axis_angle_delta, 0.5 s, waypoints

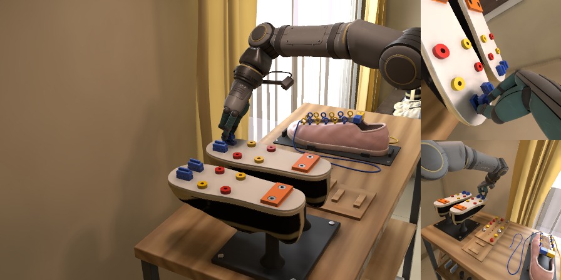R 642 31 180, 32 6 -95, -8 100 4, 0, tips 16 31 104, 13 50 105, 5 38 53. Base. Camera 142 851 612, 50 -76 -42, -85 -53 -6

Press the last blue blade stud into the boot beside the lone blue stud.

position: 0.1 -0.1 -2.2; rotation: -0.50 0.85 -0.19 0.3; gripper: 0.0; thumb: 0.4 4.0 -2.7; index: 1.0 -4.0 -3.0; middle: 0.0 0.0 -0.1
base: 0.0 0.0 0.0
